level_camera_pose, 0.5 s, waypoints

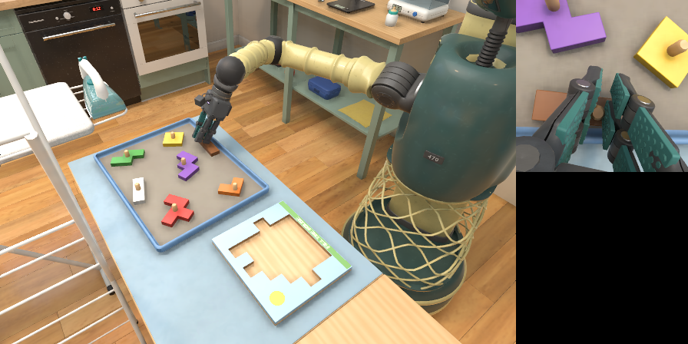R -179 684 928, -43 88 -21, -44 0 90, 13. Base. Camera 732, 0 67 74, 100 0 0
R455671482457588479456500590013 B500500500

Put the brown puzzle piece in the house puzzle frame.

R460659476457588479455500590000
